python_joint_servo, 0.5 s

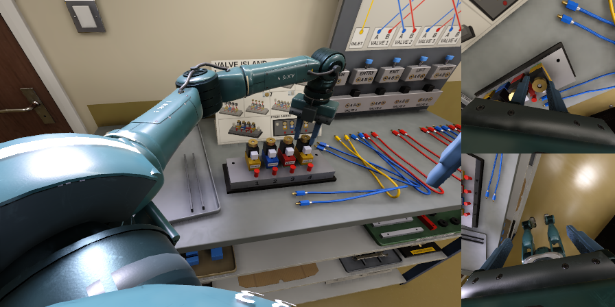R joints 126 25 -89 103 -55 98 -99, 349 -51 1206, 0 0 -100, 0 -100 0, 110. L joints 89 34 -81 66 -94 97 -138, 583 250 1017, 0 0 -100, 18 -98 0, 35. Torso joints 418. Base. Head 46 40. Camera 89 61 1355, 54 55 -64, 72 -70 0
right.servo_j([2.191, 0.433, -1.551, 1.795, -0.955, 1.705, -1.729])
right.gripper.move(0.110)
left.servo_j([1.550, 0.598, -1.421, 1.146, -1.640, 1.687, -2.417])
left.gripper.move(0.035)
torso.move(0.418)
base.move(0.000, 0.000, 0.000)
head.move(0.799, 0.696)

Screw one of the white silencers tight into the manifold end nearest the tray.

right.servo_j([2.192, 0.431, -1.550, 1.795, -0.955, 1.705, -1.727])
left.servo_j([1.611, 0.704, -1.387, 1.262, -1.603, 1.777, -2.191])
left.gripper.move(0.040)
head.move(0.797, 0.696)
